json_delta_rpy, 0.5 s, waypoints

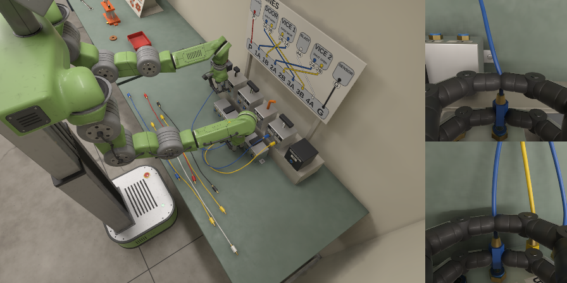R 546 -238 33, 0 31 -95, 0 95 31, 0, tips 18 -6 130, 18 4 130, -18 12 129, -18 -12 130. L 632 8 123, 0 0 -100, 1 100 0, 0, tips 19 9 130, 18 -3 130, -18 -7 130, -18 16 129. Base. Camera 115 -733 1049, 30 45 -84, 85 -53 2

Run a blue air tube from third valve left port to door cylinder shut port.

{"right": {"position": {"x": 16.0, "y": 0.1, "z": 0.3}, "rotation": {"roll": 0.0, "pitch": -0.1, "yaw": 0.0}, "thumb": {"thumb_x": 0.3, "thumb_y": 17.6, "thumb_z": -14.0}, "index": {"index_x": 0.0, "index_y": -27.9, "index_z": -24.1}, "middle": {"middle_x": 0.0, "middle_y": -26.3, "middle_z": -19.6}, "ring": {"ring_x": 0.0, "ring_y": 26.9, "ring_z": -20.7}}, "left": {"position": {"x": 15.8, "y": 0.4, "z": 0.3}, "rotation": {"roll": -0.1, "pitch": -0.3, "yaw": 0.7}, "thumb": {"thumb_x": -0.4, "thumb_y": -18.8, "thumb_z": -14.6}, "index": {"index_x": 0.0, "index_y": 27.0, "index_z": -25.0}, "middle": {"middle_x": 0.0, "middle_y": 25.9, "middle_z": -21.7}, "ring": {"ring_x": 0.0, "ring_y": -27.1, "ring_z": -18.3}}, "base": {"forward": 0.2, "left": 0.1, "turn_left": 0.0}}
